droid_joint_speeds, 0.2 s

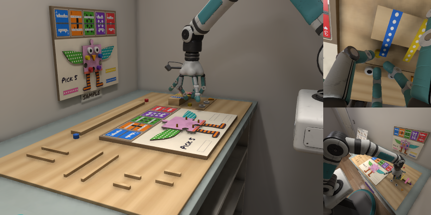R joints 29 36 92 0 52 100, 569 -281 51, 0 1 -100, -64 -77 0, 26, tips 0 -21 146, 113 -37 129, 12 17 147, -12 17 147, -113 -37 129. Torso joints 642. Base. Camera 174 867 336, 40 -88 -27, -91 -42 0

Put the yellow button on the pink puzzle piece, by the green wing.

[-0.02, 0.09, 0.03, -0.03, -0.14, 0.04, 0.84, 0.000, 0.000, 0.000, 0.000, 0.000, 0.000, 0.000, 0.000, 0.000, 0.000, 0.000, 0.000, 0.000, 0.000, 0.000, 0.000, 0.000, 0.000, 0.00]
